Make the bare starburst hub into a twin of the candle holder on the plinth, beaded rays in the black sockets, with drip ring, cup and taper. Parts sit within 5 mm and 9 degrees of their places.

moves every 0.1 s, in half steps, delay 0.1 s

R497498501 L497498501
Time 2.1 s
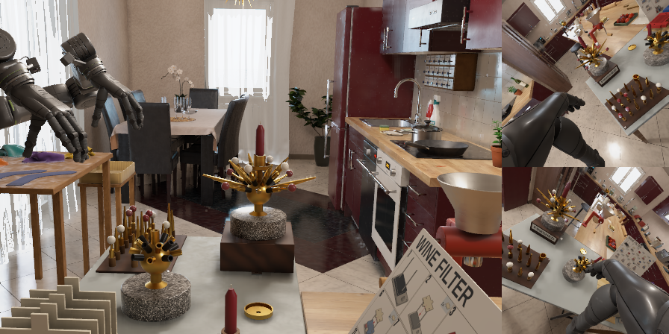C511 R401546505500600500599500484096t515488623i521606624m504606625r487607622l472604602e332532454 L407543602499600500401499516096t515512623i521394624m504394625r487393622l472396602e364526676

R497492501e507508503 L497492501e507508494
R497476501e517514512 L497476501e517516486
R497458501e525510518 L498460499e524514476
R497452501e527506523 L498452499e527508470
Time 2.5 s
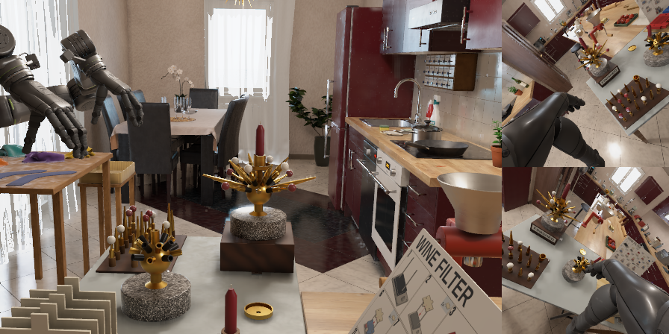C511 R401543505500600500599500484096t515488623i521606624m504606625r487607622l472604602e334533455 L407540602500600500401500516096t515512623i521394624m504394625r487393622l472396602e365527675

R498456499e521502521 L497456501e521504472
R498466499e518504519 L497466501e518506475
Re516514518 Le516516479
hold
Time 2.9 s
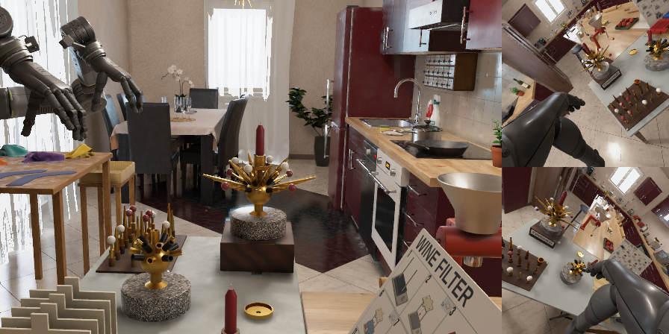C511 R401535505500600500599500484096t515488623i521606624m504606625r487607622l472604602e338534459 L407532602499600500401499516096t515512623i521394624m504394625r487393622l472396602e369528669

hold
hold
hold
hold
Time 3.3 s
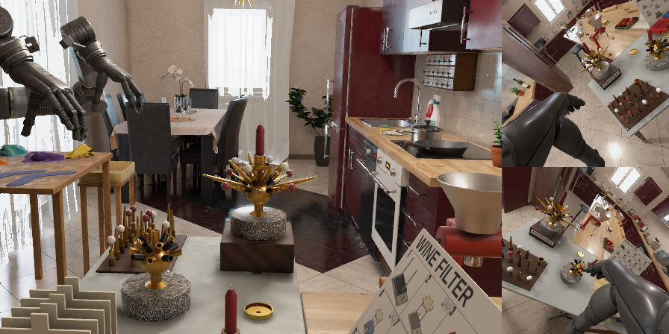C511 R401535505500600500599500484096t515488623i521606624m504606625r487607622l472604602e340536460 L407532602499600500401499516096t515512623i521394624m504394625r487393622l472396602e370530668

B502497505
B508488517
B517477533
B525467547
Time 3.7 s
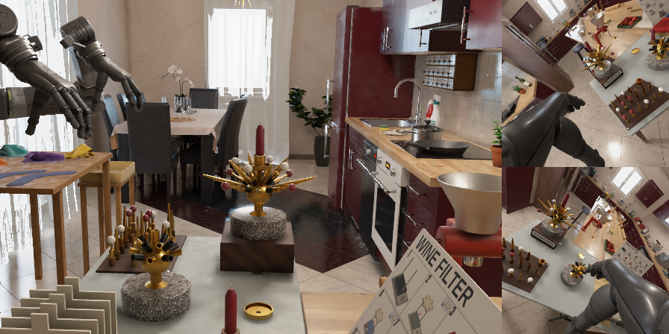C511 R404534507500600499599500488096t515488623i521606624m504606625r487607622l472604602e343536459 L407532604500600500401500512096t515512623i521394624m504394625r487393622l472396602e369530667

B531459559
B535455566
B537452570
B536454568
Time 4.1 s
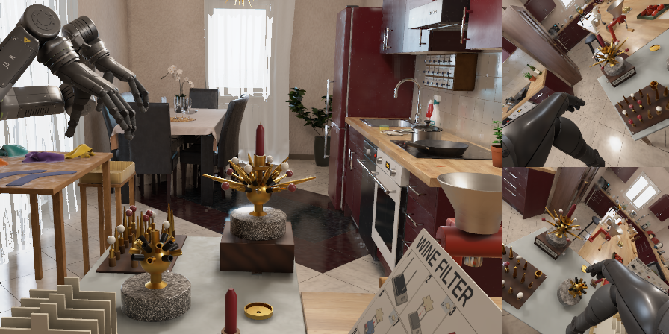C511 R427535508500600500600500506096t515488623i521606624m504606625r487607622l472604602e371536452 L412532603500600500400500494096t515512623i521394624m504394625r487393622l472396602e363530661

B533458563
B527465553
B520474539
B512484524
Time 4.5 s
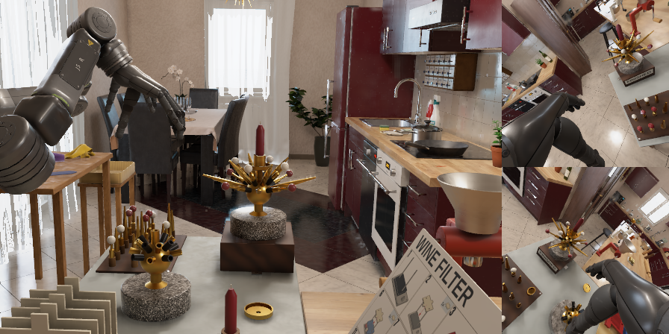C511 R448536515499600500597501523096t515488623i521606624m504606625r487607622l472604602e405535450 L417532606499600500403499477096t515512623i521394624m504394625r487393622l472396602e357530655

hold
hold
hold
hold
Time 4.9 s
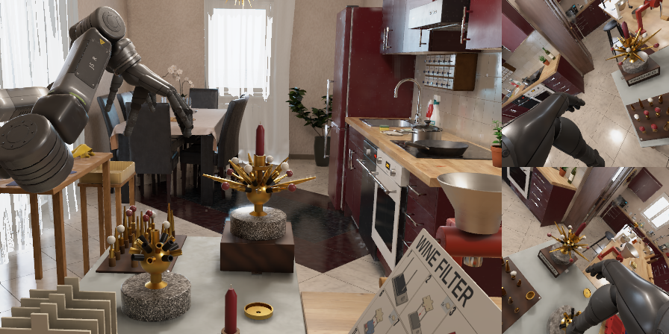C511 R449535517500600500597500526096t515488623i521606624m504606625r487607622l472604602e412535451 L415532608500600500403500474096t515512623i521394624m504394625r487393622l472396602e355530654

hold
hold
hold
hold
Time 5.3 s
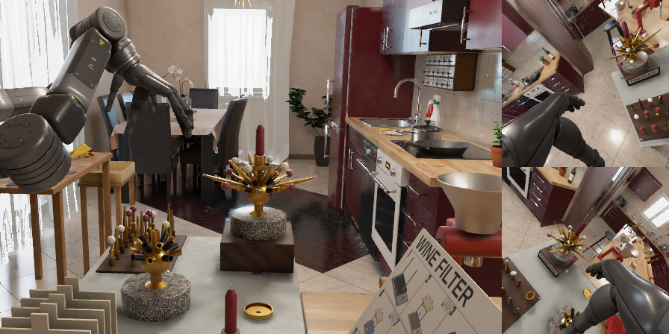C511 R450535517499600500597501526096t515488623i521606624m504606625r487607622l472604602e412536451 L416532608499600500403499474096t515512623i521394624m504394625r487393622l472396602e356530653

hold
hold
hold
hold
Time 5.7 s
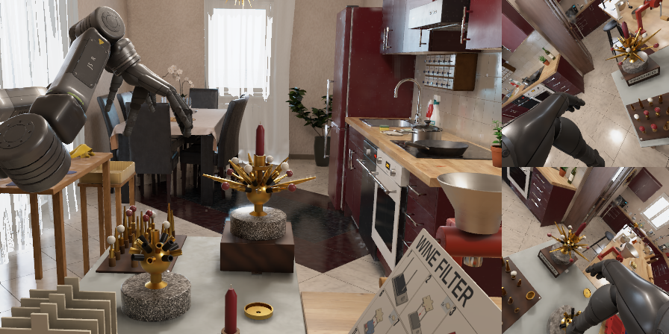C511 R450535517500600500597500526096t515488623i521606624m504606625r487607622l472604602e412536451 L416532608499600500403499474096t515512623i521394624m504394625r487393622l472396602e356530653

Rr500497501
Ri501500500m501500500r500476499l501488505
Ri502500500m502500500r501442481l504457504
Ri502500500r502441455l507438480
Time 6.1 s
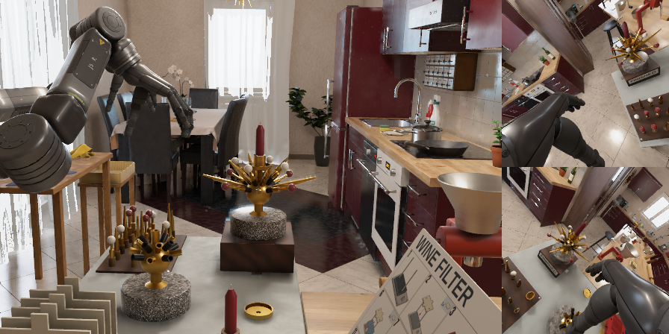C511 R450535517500600500597500526096t515488623i522605624m505606625r487589622l473596606e412536451 L416532608499600500403499474096t515512623i521394624m504394625r487393622l472396602e356530653

Rr502465451l505452456
Rr501491469l502480458
Rl501498479
hold
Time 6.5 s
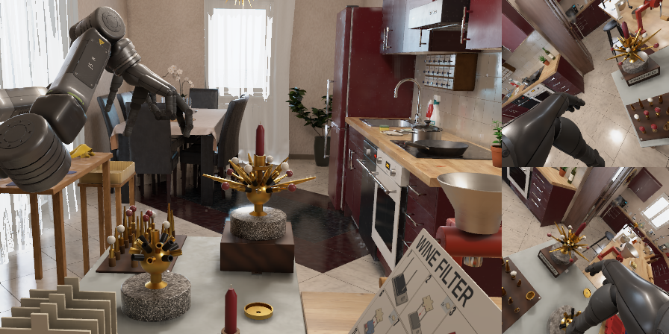C511 R450535517500600500597500526096t515488623i523606624m506606625r489540571l478538565e412535451 L416532608499600500403499474096t515512623i521394624m504394625r487393622l472396602e356530653

R498500499t500504501i500493501m500496500r501500496l501501496 L497498501t500497501i500503501m500504500r500504500l500503502
R503506497t500509501i500488501m500491500 L498496510t500491501i500509501m500509500r500510500l500507504
R511516494t500511501i501486501m500488500e494498484 L497498521t500488501i500511501m500512500r500512500l500509504e479490517
R521532492498500499500t500513500i501490500m500488500e491500476 L497506536501502498500t500488500i500512500m500512500r500512500l501509504e460490530
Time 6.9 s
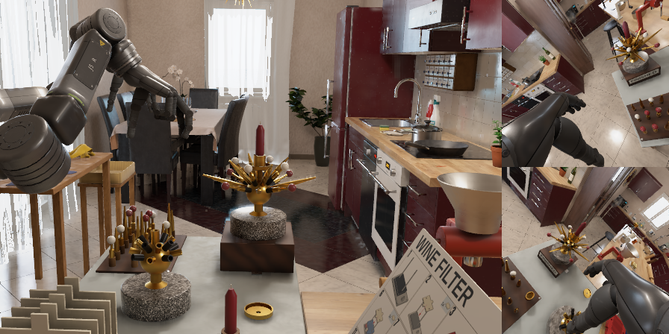C511 R451536517500600500597500526088t515495624i523595626m506600625r490540567l479539560e412536451 L416532609499600500403499474090t515506625i521402626m504400625r488401622l472401605e355530653

R529548489496502498500t500505500i500496500m500495500e490512478 L497516551502506496500t500489500i500511500m500512500r500512500l501508503e440492536
R537564486495502496500t500505500i500498500m500495500e490530482 L496526568501510494500t500488500i500511500m500512500r500512500l500509502e426508541
R546576481492502494500t500505500i500498500m500498500e489534482 L496536582501512494500t500487500i500511500m500512500r500512500l500512501e420524545
R552584477492500494500t500501500i500501500m501499500 L494546592501514492500t500488500i500511500m500512500r500512500l500513500
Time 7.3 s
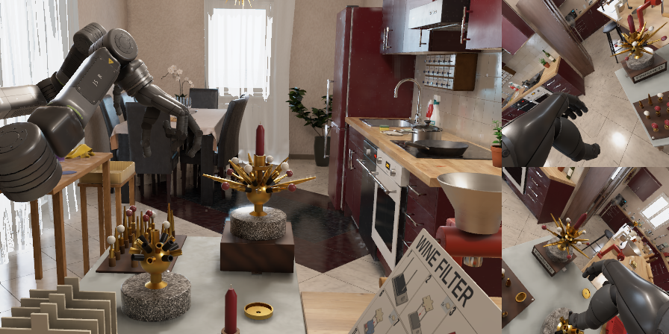C511 R458547514501600497597500525071t515504624i524588626m506590625r490540567l479539559e410538446 L416536620502600501402502479060t515491625i521416626m504416625r488416622l473413609e344529660

R556586473t500503500i500499500m501498500 L494548592501516492500t500490500i500512500m500512500r500512500l500512500
R558586469499496497500t499500500m500498500 L493546584501514492500t500491500i500512500m500511500r500511500l500511500
R559586465501494498500i500499500e484546486 L494540572501512494500t500492500i500506500m500505500r500505500l500505500
R560582459504490502500t500499500 L494534557500506496500t500497500i500504500m500504500r500503500l500503500
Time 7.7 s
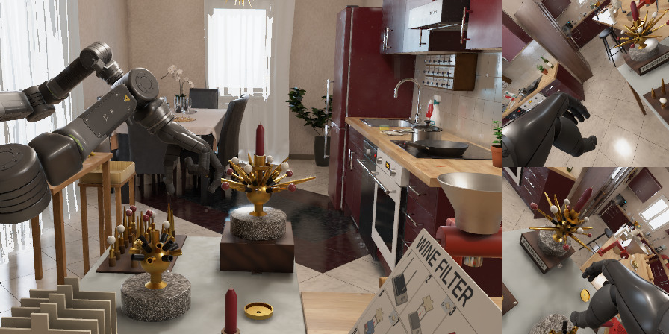C511 R469565509503600494596499526067t515506624i524587626m506588625r490540567l479539559e407546443 L415546638507600501401507489032t515478625i521431626m504431625r488431622l472429609e328536667

R563582458507488503500 L495526540m500501500
R564578454509488504500 L497512521501502498500t500496499i500504499m500503499
R563578452507490503500 L498502505t500498500i500500499m499500500
R563574447505494502500 Li500499500m499500500
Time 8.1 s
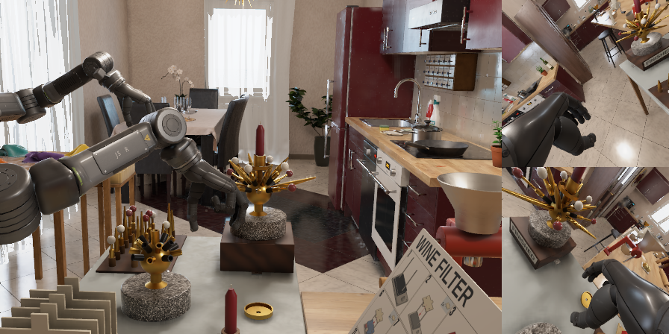C511 R482581501500600498594500534067t515506624i524587626m506588625r490540566l479539559e404553441 L415551646509600501401509492025t515474624i521435625m504434625r488433622l472430609e320538668

R562570449 Lm500499500
R561566447
R557564447
R548556452
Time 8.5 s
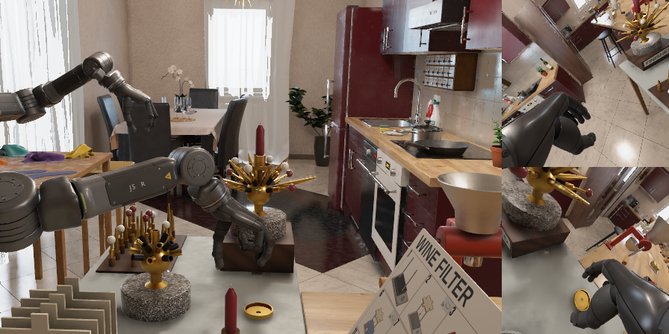C511 R495596490499600500593501536067t515506624i524587626m506588625r490540567l479539559e405557444 L415551645509600501401509492026t515474625i521433625m504433625r488433622l472430609e320538668

R538548460
R523540473
R511532485
hold
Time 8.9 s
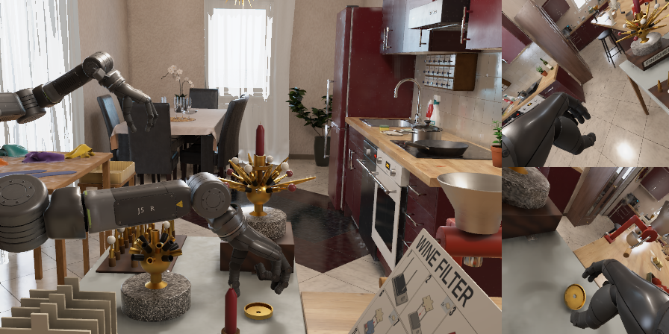C511 R502606483499600500593501536067t515506624i524587626m506588625r490540567l479539559e406559448 L415551645509600501401509492026t515474625i521433625m504433625r488433622l472430609e320538668

R499504497
hold
R498498499
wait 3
R496494498 L497496497
hold
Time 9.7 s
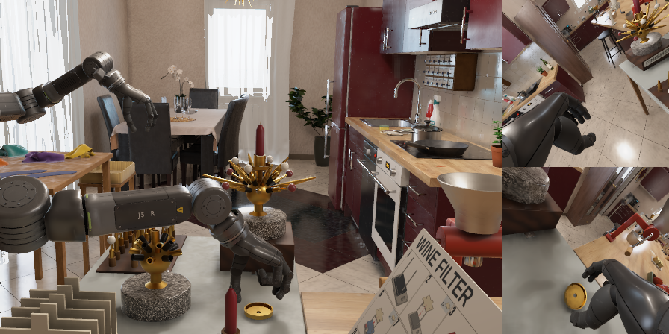C511 R503608483500600500593500535067t515506624i524587626m506588625r490540567l479539559e406560449 L415551645509600501401509492026t515474625i521433625m504433625r488433622l472430609e320538668

hold
R498498499
hold
hold
R500508500
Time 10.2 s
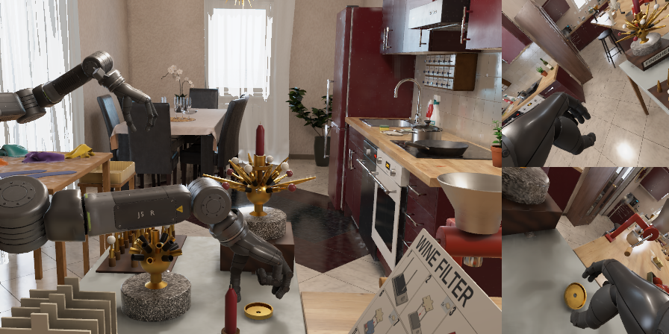C511 R502607482500600500593500535067t515506624i524587626m506588625r490540566l479539559e406560449 L415550645509600501401509492026t515474625i521433625m504433625r488433622l472430609e320538668

R500522500
R500530500
R498528499
R498522499
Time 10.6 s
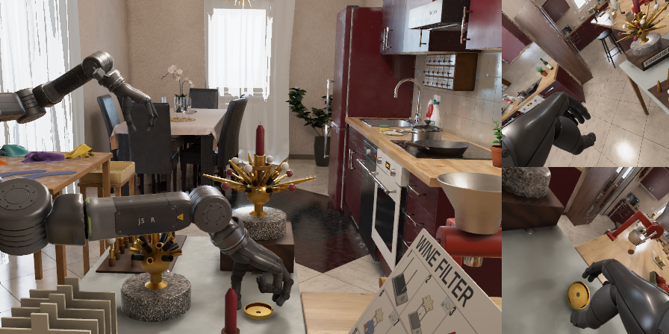C511 R503612483499600500593501535067t515506624i524587626m506588625r490540567l479539559e406561450 L415550645509600501401509492026t515474625i521433625m504433625r488433622l472430609e320538668

R498516499
R498508499
R498502499
hold
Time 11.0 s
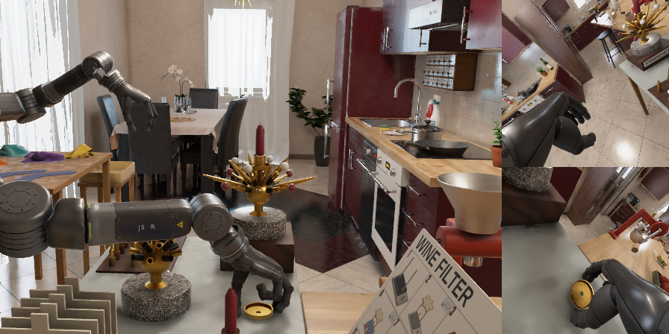C511 R503615483500600500593500536067t515506624i524587626m506588625r490540566l479539559e406563451 L415550645509600501401509492026t515474625i521433625m504433625r488433622l472430609e320538668

hold
R496502498t500504500i500497500m500496500
Rt500505500i500496500m500495500
R497502497t500505500i500496500
Rt500505500i500495500m500495500
Rm500495500
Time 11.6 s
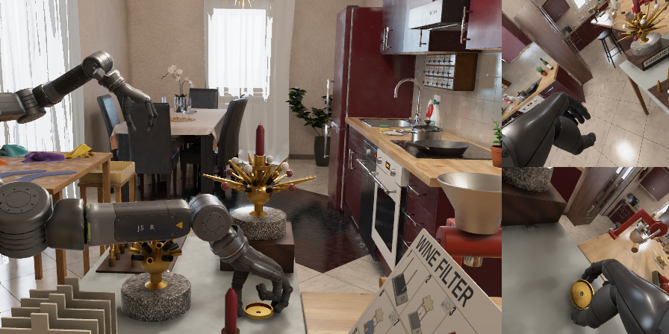C511 R503615483500600500593500536059t515510624i524584626m506584625r490540567l479539559e406563451 L415550645509600501401509492026t515474625i521433625m504433625r488433622l472430609e320538668

Rt500504500i500495500m500495500
Rt500504500i500495500m500495500
Rt500504500i500495500m500495500
Rt500499500i500495500m500501500
Ri500495500
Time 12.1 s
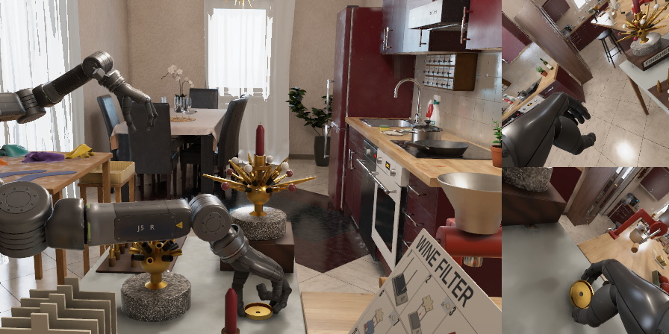C511 R503615483500600500593500535052t515512624i524580626m506579625r490540566l479539559e406563451 L415550645509600501401509492026t515474625i521433625m504433625r488433622l472430609e320538668

Rt500504500i499498500m500498500r500500499
Rt500510499i499497499m500495499r500500497l500500498
Rt501512499i499496499m500494499
R496500498i500495499r500500497l501500497
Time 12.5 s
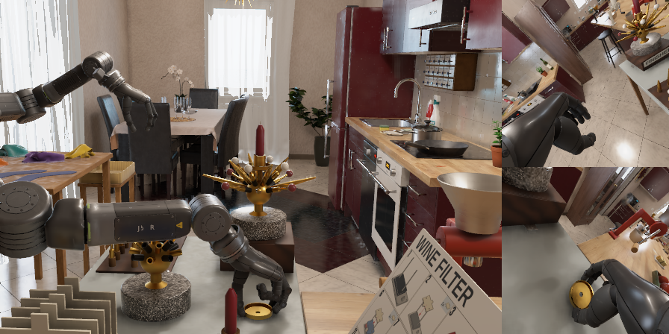C511 R503615483500600500593500535051t515513624i524579626m506579625r491540565l479539559e406563451 L415550645509600501401509492026t515474625i521433625m504433625r488433622l472430609e320538668

R498488499t501511499i500494500r500500497
R496472498m500494499r500500497l501501497
R489448500r500500497
R478430501500498500500e492476464
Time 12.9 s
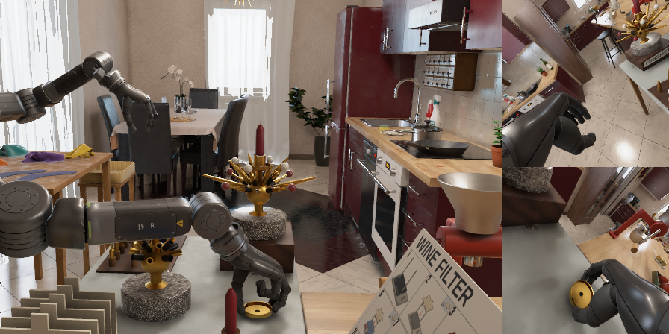C511 R503613483500600500593500536050t515513624i524578626m506579625r491540562l479539555e406562451 L415551645509600501401509492026t515474625i521433625m504433625r488433622l472430609e320538668

R461416504500494500500i499495499m500495499r499500497l500500498e487472450
R445410506500492500500
R430410510500490500500
R421414510500490500500r500501499l500501499
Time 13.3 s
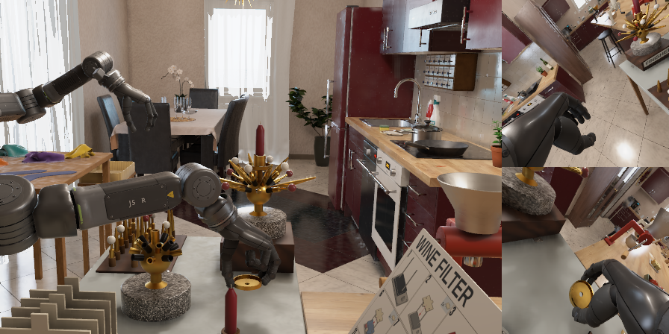C511 R496598483500600499592500538050t515513624i524578625m506578625r490540558l479540553e403558441 L415550645509600501401509492026t515474625i521433625m504433625r488433622l472430609e320538668

R414420512502490501500
R409426512502490501500
R407430513502488501500t500511499r500501499l500501499
R404436514499488502500
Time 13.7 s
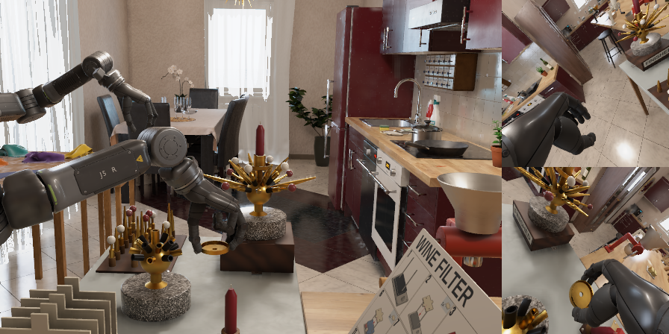C511 R480582486501600500590499544050t515513624i524578625m506578625r490540557l479541552e397553430 L415550645509600501401509492026t515474625i521433625m504433625r488433622l472430609e320538668

R407446513499490502500
R413458513501492503500r500502499
R427472511
R441486509502496501500e478484477
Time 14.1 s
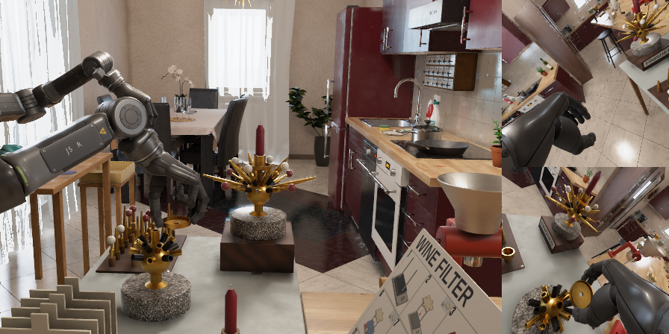C511 R461572488501600499586500550050t515513624i524578625m506578625r490542556l478542551e390550421 L415550645509600501401509492026t515474625i521433625m504433625r488433622l472430609e320538668

R463502505
R479514502
R493512501
hold
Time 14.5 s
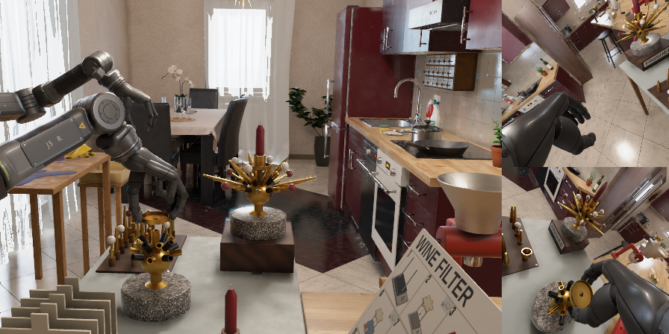C511 R453572490500600500585500552050t515513624i524578625m506578625r490543556l478542551e387548418 L415550645509600501401509492026t515474625i521433625m504433625r488433622l472430609e320538668

R498498499
hold
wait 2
R500498500498500499500
R502502501
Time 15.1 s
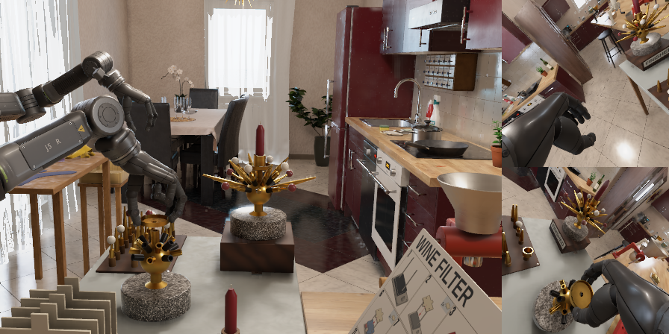C511 R452573490500600500585500552050t515513624i524578625m506578625r490543556l478542551e386548417 L415550645509600501401509492026t515474625i521433625m504433625r488433622l472430609e320538668

R501506503
R500510500
R498510499
R498508499
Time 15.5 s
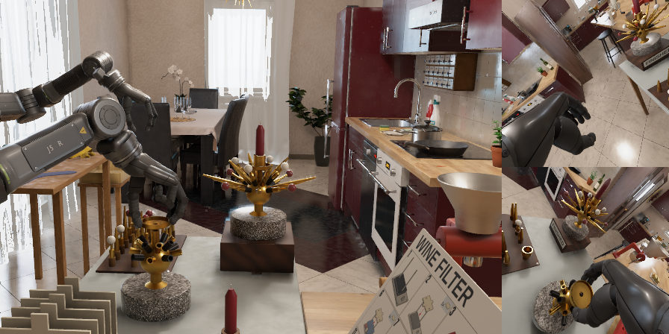C511 R453574490500600499585500552050t515513624i524578625m506578625r490543556l478542551e387549418 L415550645509600501401509492026t515474625i521433625m504433625r488433622l472430609e320538668

R498506499
R498504499
hold
hold
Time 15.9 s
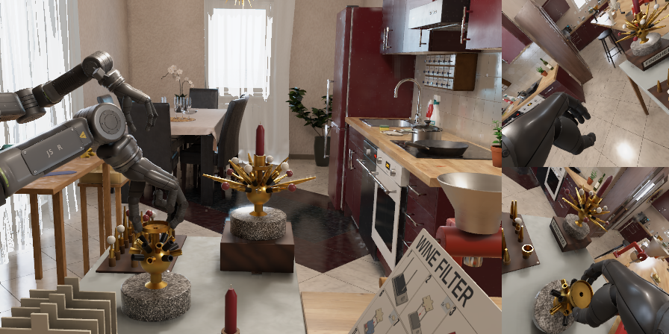C511 R453576490500600499585500552050t515513624i524578625m506578625r490543556l478542551e386549418 L415550645509600501401509492026t515474625i521433625m504433625r488433622l472430609e320538668

hold
Rt501506500i500498500m500497500
R498498499501498498500t501500500i500499500m500499500
Rt500499500i500501500m500501500
R498498499500502500500t500499500i500502500m500502500
Rt499498500i500503500m500503500
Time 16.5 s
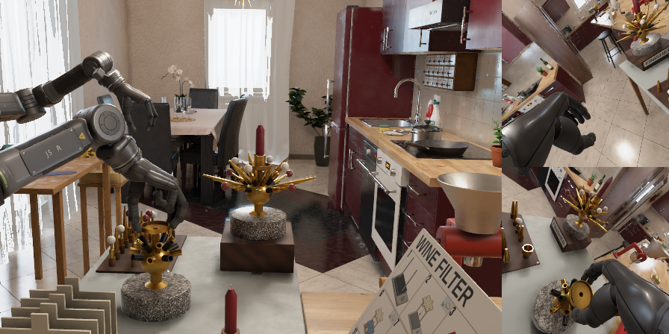C511 R453576490501600500585499553053t515512624i524579625m506580625r490543556l478542551e386549417 L415550645509600501401509492026t515474625i521433625m504433625r488433622l472430609e320538668

R497496501t500497500i500503500m500503500
R497484501t500497500i500504500m500504500r500500501l500500501
R497470501r500500503l501498503
R500460509r500499503l501498505
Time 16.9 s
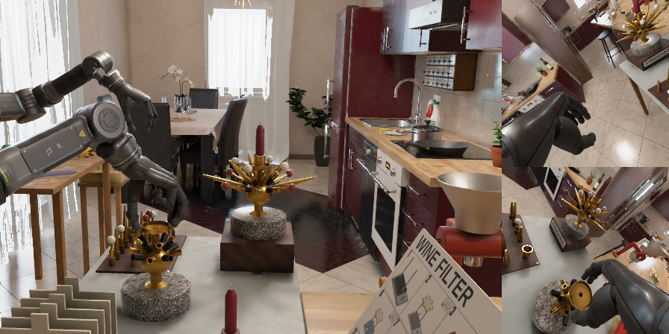C511 R453574490501600499586500551060t515509624i524583625m506584625r490543557l478542552e386549418 L415550645509600501401509492026t515474625i521433625m504433625r488433622l472430609e320538668

R501458522498502499500r500498506l500499503
R503462547498508499500r499499504
R504472570497516501500r499500504l500500502
R502490589497524501500t500501500r500500502
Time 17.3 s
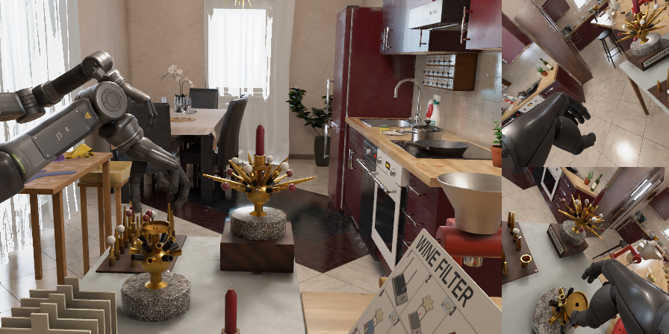C511 R453567496501600499588500548061t515508625i524584625m506585625r490541562l478540555e391548422 L415550645509600501401509492026t515474625i521433625m504433625r488433622l472430609e320538668

R499506600496532500500r500500502
R492524601498536499500r500500502l500500502
R486538595498536499500
R480550583501536498500r500499501e534524581
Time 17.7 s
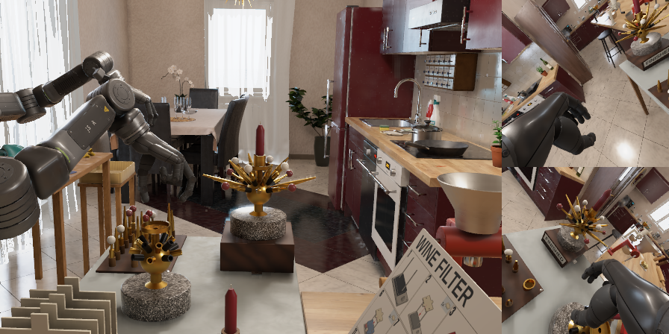C511 R453569516500600497596501528061t515509625i524584625m506585625r490541565l478540558e404551440 L415551645509600501401509492026t515474625i521433625m504433625r488433622l472430609e320538668

R477558575501536498500
R477566562503538499500l501499501
R474572552503536499500
R475578541504534500500
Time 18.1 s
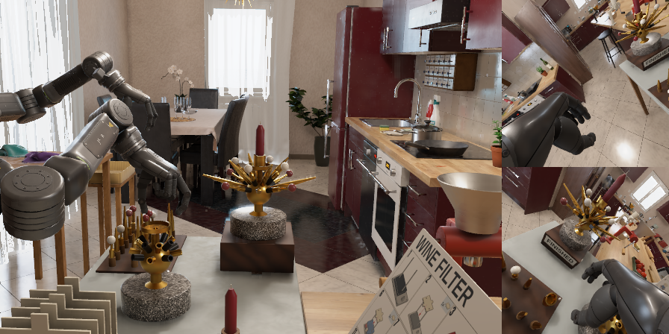C511 R449582531499600497600501502061t515509625i524584625m506585625r490540566l478539559e410557455 L415550645509600501401509492026t515474625i521433625m504433625r488433622l472430609e320538668

R476578533505528498500
R482574520503518499500
R487566509501510498500e489530510
R495550502
